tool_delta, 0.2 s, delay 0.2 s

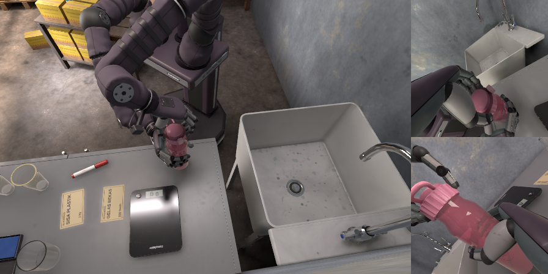R -53 737 379, 95 4 -31, -31 0 -95, 25, tips 16 15 138, 22 59 139, 5 51 140, -12 61 136, -27 78 120. L -85 621 386, 0 100 0, -97 0 -25, 58, tips 16 -6 140, 22 -77 141, 4 -79 141, -12 -72 136, -27 -73 121. Camera 842, 1 86 52, 100 -2 0

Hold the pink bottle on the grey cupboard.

R500500500500500500485t500530494i498479492m500487494r501492496l500497500 L501500504500500500485t501457490i498527493m500517495r501505499l500500500
